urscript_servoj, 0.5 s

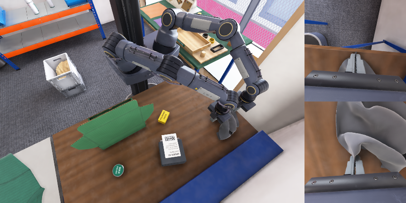R joints -17 91 12 32 -34 68 -49, 628 53 13, 0 0 -100, 99 -13 0, 3. L joints 8 78 12 40 -36 64 -86, 667 209 15, 0 -1 -100, 99 -13 0, 3. Torso joints 573. Base. Camera 686 -413 784, -43 29 -86, 61 79 -4
servoj([-0.2980, 1.5803, 0.2076, 0.5559, -0.5881, 1.1899, -0.8532]) # right
rq_move(249) # right
servoj([0.1317, 1.3640, 0.2139, 0.7067, -0.6209, 1.1246, -1.5048]) # left
rq_move(249) # left
set_torso([0.573])
set_base([0.000, 0.000, 0.0000])

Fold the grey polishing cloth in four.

servoj([-0.3163, 1.3270, 0.2445, 0.7534, -0.5917, 1.2694, -0.7635]) # right
rq_move(255) # right
servoj([0.0778, 1.1358, 0.2218, 0.8575, -0.5853, 1.2223, -1.4220]) # left
rq_move(242) # left
set_base([0.000, 0.000, 0.0002])
